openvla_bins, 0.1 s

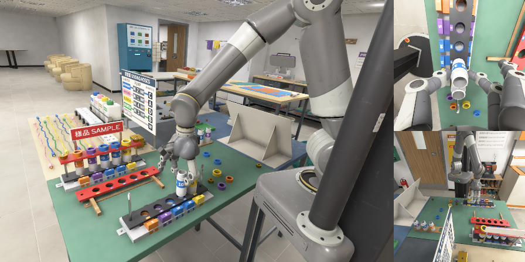R -54 167 741, -9 91 41, -65 -36 67, 32, tips 0 -29 175, 30 95 176, 0 27 177, -30 96 176. Base. Camera 1347, 8 -93 -37

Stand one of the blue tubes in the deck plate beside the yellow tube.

127 130 128 128 128 128 30 128 128 128 128 128 128 128 128 128 128 128 128 128 128 128
